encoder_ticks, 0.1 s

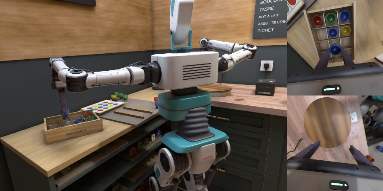R joints 155 79 -133 118 -70 104 -143, 338 -384 213, 0 0 -100, 0 100 0, 128. L joints 93 99 -80 88 -91 103 -95, 303 625 140, 0 0 -100, -100 -9 0, 46. Torso joints 327. Base. Camera -813 595 457, 90 -37 -25, -39 -92 -5
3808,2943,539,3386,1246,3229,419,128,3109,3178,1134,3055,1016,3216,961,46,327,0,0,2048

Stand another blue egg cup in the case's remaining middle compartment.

3807,2943,539,3386,1246,3229,419,128,3113,3178,1130,3056,1015,3217,963,36,327,0,0,2048
